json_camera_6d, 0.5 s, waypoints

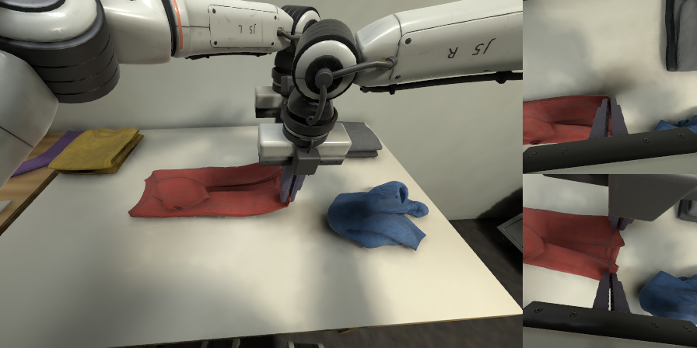R 55 43 403, -4 62 78, 100 -2 7, 4. L 48 -42 486, -3 73 68, 100 -2 7, 6. Base. Head 3 46. Camera 377, 0 -70 -72
{"right": {"position": [0.055, 0.043, 0.403], "rotation": [-0.059, -0.784, 0.618, 0.997, -0.021, 0.068], "gripper": 0.004}, "left": {"position": [0.048, -0.042, 0.486], "rotation": [-0.068, -0.680, 0.730, 0.997, -0.024, 0.071], "gripper": 0.006}, "base": [0.000, 0.000, 0.000], "head": [0.050, 0.798]}

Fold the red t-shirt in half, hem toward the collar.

{"right": {"position": [0.055, 0.035, 0.395], "rotation": [-0.060, -0.783, 0.619, 0.998, -0.024, 0.065], "gripper": 0.000}, "left": {"position": [0.048, -0.050, 0.478], "rotation": [-0.066, -0.681, 0.729, 0.997, -0.025, 0.066], "gripper": 0.007}, "base": [0.000, 0.000, 0.000], "head": [0.049, 0.798]}
